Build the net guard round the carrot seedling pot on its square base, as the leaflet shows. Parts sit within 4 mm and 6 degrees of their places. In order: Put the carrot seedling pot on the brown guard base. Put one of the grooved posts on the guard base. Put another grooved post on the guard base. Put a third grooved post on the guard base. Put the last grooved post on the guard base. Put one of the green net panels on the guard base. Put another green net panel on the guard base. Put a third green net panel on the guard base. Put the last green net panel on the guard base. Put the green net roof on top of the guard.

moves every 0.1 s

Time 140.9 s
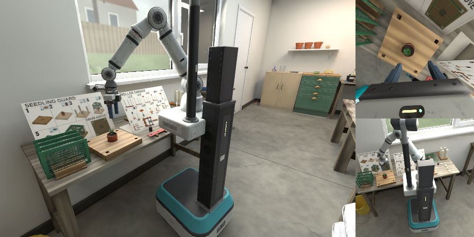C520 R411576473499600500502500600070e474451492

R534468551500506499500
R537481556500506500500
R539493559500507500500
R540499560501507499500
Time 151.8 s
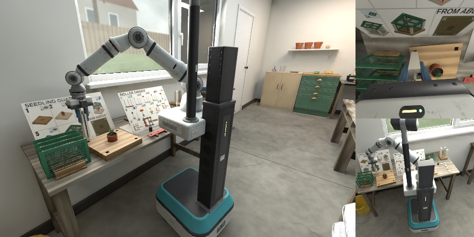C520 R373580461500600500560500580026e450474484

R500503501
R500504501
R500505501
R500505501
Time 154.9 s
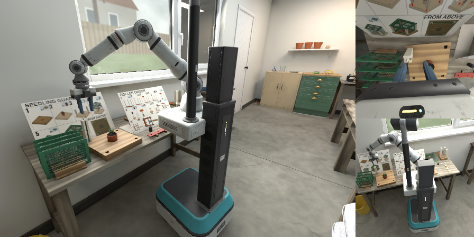C520 R378567467500600500560500580044e456465488

R542489544
R547497550500501500500
R548499550
R548501550
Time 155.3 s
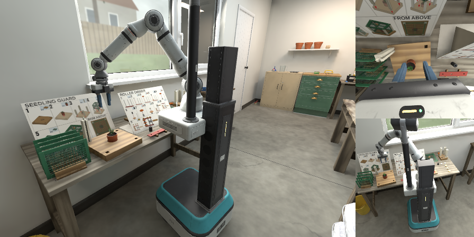C520 R397565488499600500560501580044e470453498

R549501550
R549501551
R548500550501501499500
R548500550
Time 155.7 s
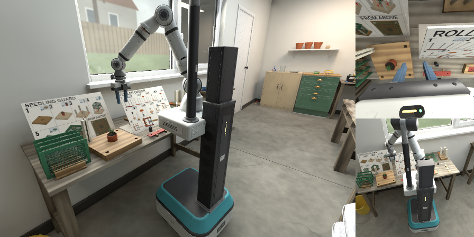C520 R414566506499600499561501580044e483445507

R548501550
R548501551500501500500
R548501551
R548500551
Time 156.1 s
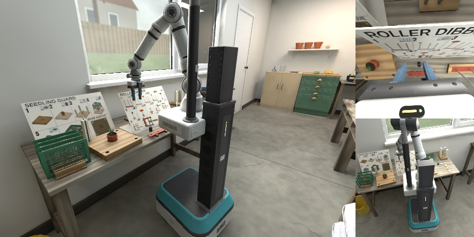C520 R433566527499600499562501579044e496440514

R548500551501501499500
R548501551
R548501551
R548501551
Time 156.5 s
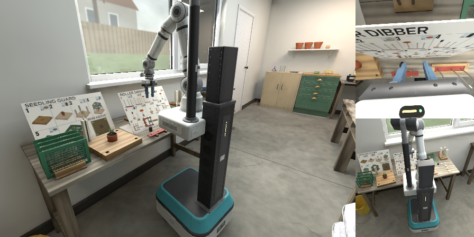C520 R454566551499600499562502578044e506438518

R548500551
R548500551502501499500
R548500552
R548501552501501499500
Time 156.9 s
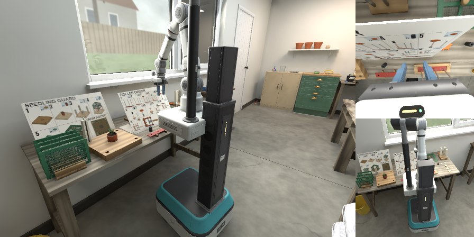C520 R471566569499600500563501578044e512438522

R548501552
R548501553
R547500554501501499500
R544500556
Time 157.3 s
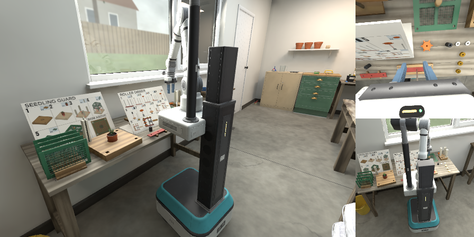C520 R491567593499600499564501577044e514440532

R540500559
R535501562
R530501565501501499500
R527501567
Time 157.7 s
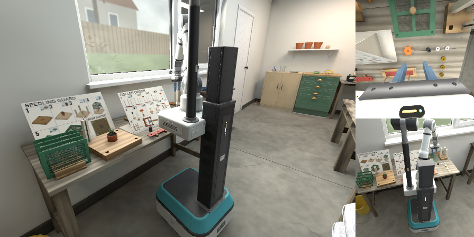C520 R504567618499600499565501576044e516445548

R526501567
R526501567
R526501567
R525501567
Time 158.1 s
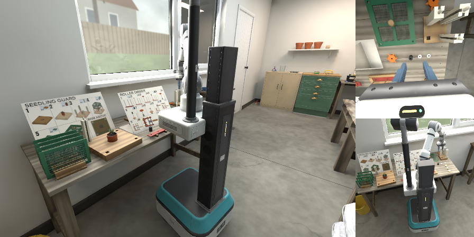C520 R513567642499600499565501576044e519455566

R525501566501501500500
R523502562
R521503556
R517507546
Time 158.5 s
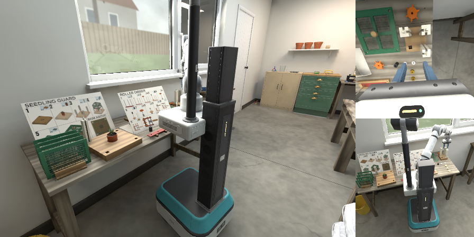C520 R522568669499600499565501576044e523470582

R513510535
R507511521
R503510510
R501506503
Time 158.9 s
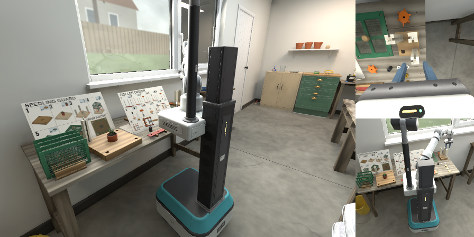C520 R525572677499600500565501576044e524479590

hold
hold
hold
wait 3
R500505500
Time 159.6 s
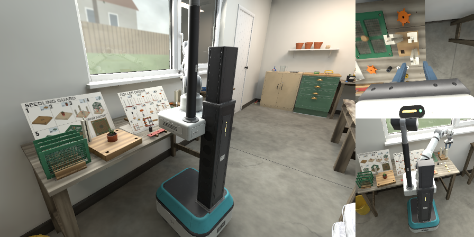C520 R525573677499600500565500576044e524480590

R500512500
R499522500
R499529501
R500530500
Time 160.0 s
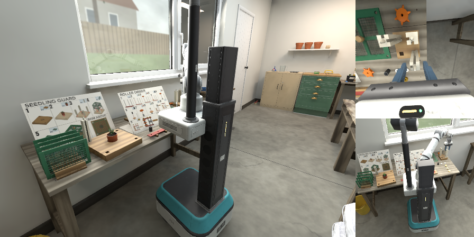C520 R524582677499600500565500576044e524483592

R500526500
R500518500
R500511500500500500474
R500505500
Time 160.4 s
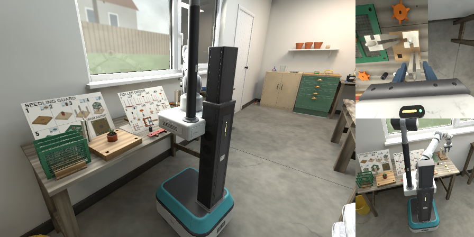C520 R525589677499600500565500576044e524487595

hold
R500501500
hold
hold
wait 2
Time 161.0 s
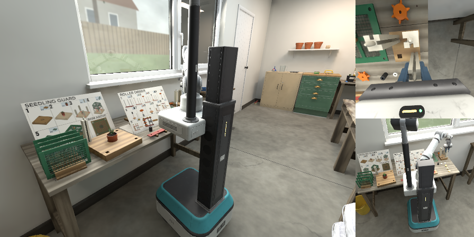C520 R525589677499600500565500576026e524487595

R500493500
R500483499
R500471499
R499461497
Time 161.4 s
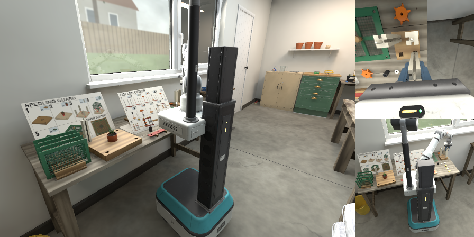C520 R524581677499600500565500576026e524484593

R496450490
R491443480
R485444467
R481451458
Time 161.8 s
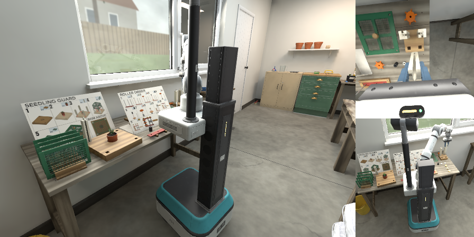C520 R520560667500600501565500576026e523470582

R477460450
R475466445
R472471442
R471474442499499500500
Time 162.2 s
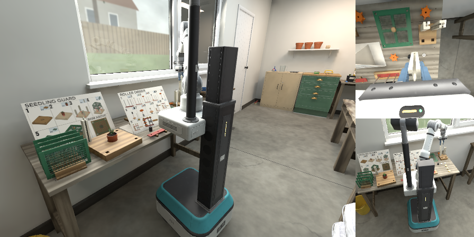C520 R511546645500600501565500576026e519452562

R469478442
R467481441
R466484441
R465485441499499500500
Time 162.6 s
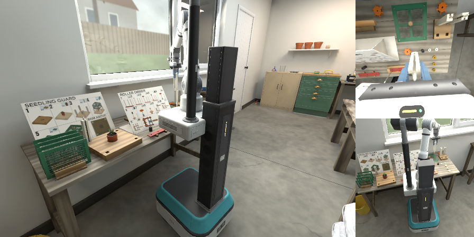C520 R498539620500600501565499576026e517442540

R464488442
R463490442
R462493441499499501500
R461494442
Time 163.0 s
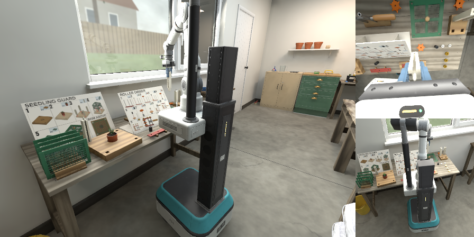C520 R484535596500600501563499577026e519437521

R460496442
R460498443499499501500
R460500442
R460501442
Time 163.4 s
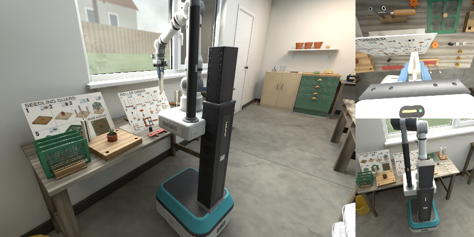C520 R471534575500600501563499578026e523436509

R460502442499499500500
R461504442
R463506440
R466508439499499501500
